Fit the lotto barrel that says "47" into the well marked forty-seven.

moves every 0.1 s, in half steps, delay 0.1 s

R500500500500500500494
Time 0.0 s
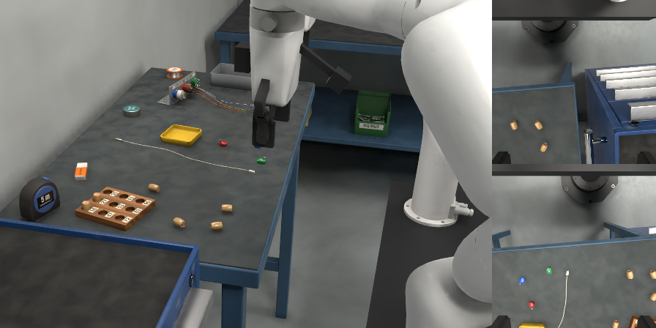C528 R526593540500600500473500404089e620557580 L513598462500600500473500404089e577561382

R485508497
R460518492500502502488
R432534485
R415544482501504504494
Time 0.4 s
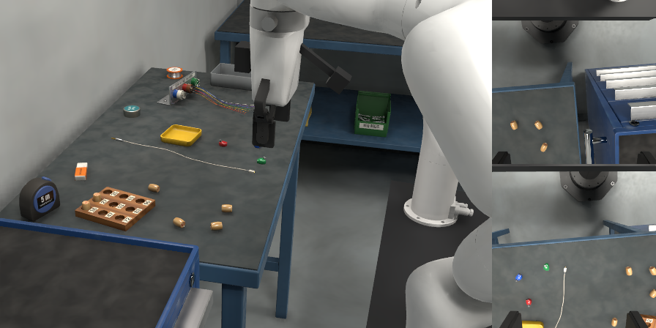C528 R520596538499600500472500404077e616556576 L513598462500600500473500404089e577561382

R404550478501504506500
R400554479501504506494
R398556477501504506500
R400560479503504506494
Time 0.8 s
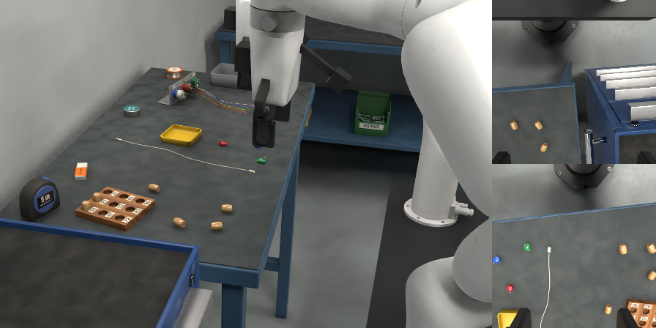C528 R501606534497600501470500405065e603557566 L513598462500600500473500404089e577561383

R400562479501506506500
R404564478501504506494
R406568479502504508500
R408570479502504508494
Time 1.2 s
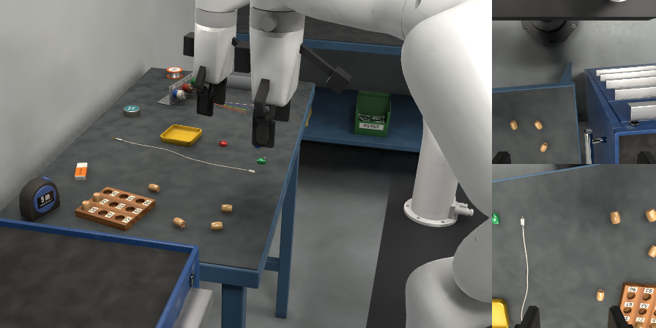C528 R484617531495600503467501406054e592561558 L513598462500600500473500404089e577561382

R413578480502506508500
R417584483502506508494
R432588485502506508500e451540467
R444588484502504508494e460536471
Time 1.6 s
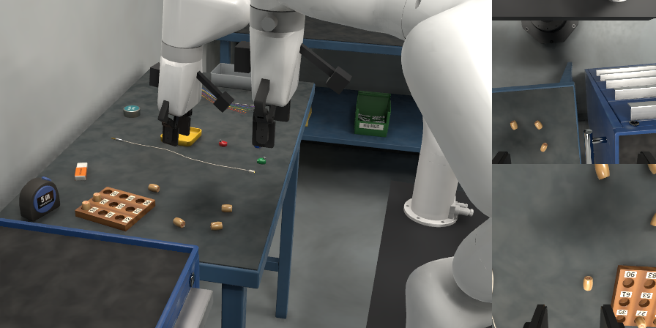C528 R468632527491599505464501407042e579568550 L513598462500600500473500404089e577561382

R461582489501504506500e473528479
R476570494e483518487
R489546498
R498522498498500502500
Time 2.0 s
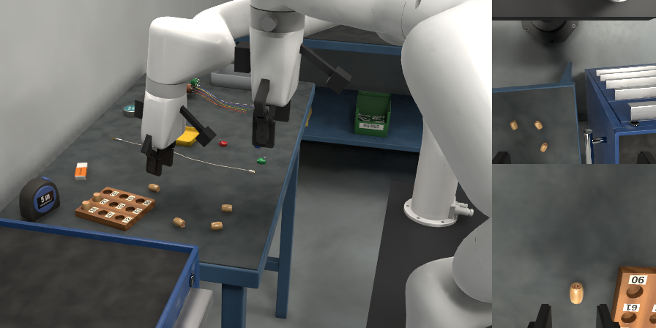C528 R461647526488599506462501408036e573575545 L513598462500600500473500404089e577561382

R500504498
hold
hold
R500516498
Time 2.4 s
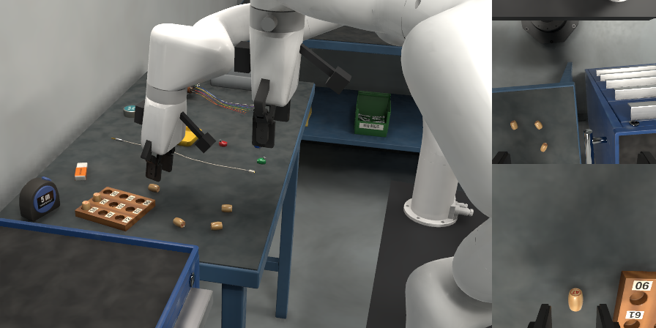C528 R461649525488599505462500408036e572575545 L513598462500600500473500404089e577561382

R500534498
R502548498500502500500
R500542500
R498528500
